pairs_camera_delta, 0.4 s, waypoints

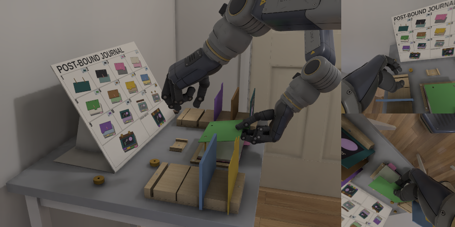R 188 42 867, -94 16 29, 25 93 29, 0, tips 15 41 124, 24 52 126, 6 52 126, -10 43 55, -22 41 51. L 36 -24 713, 4 76 64, 100 -3 -3, 26, tips 15 -27 124, 24 -68 125, 6 -67 125, -10 -40 66, -22 -39 60. Base. Camera 414, -3 -94 -34

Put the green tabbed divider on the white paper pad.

R: position x=-1 y=+8 z=+3 rotation rx=-0.1 ry=+0.0 rz=+0.0 thumb thumb_x=+1 thumb_y=+15 thumb_z=-5 index index_x=-2 index_y=-8 index_z=-3 middle middle_x=-1 middle_y=-8 middle_z=-4 ring ring_x=+0 ring_y=+0 ring_z=+0 little little_x=+1 little_y=-1 little_z=+1 | L: position x=+0 y=+0 z=+0 rotation rx=-0.1 ry=+0.1 rz=+0.2 grip=+1 thumb thumb_x=+0 thumb_y=+0 thumb_z=+0 index index_x=+0 index_y=+0 index_z=+0 middle middle_x=+0 middle_y=+0 middle_z=+0 ring ring_x=+0 ring_y=+0 ring_z=+0 little little_x=+0 little_y=+0 little_z=+0 | base forward=+0 left=+0 turn_left=+0.0
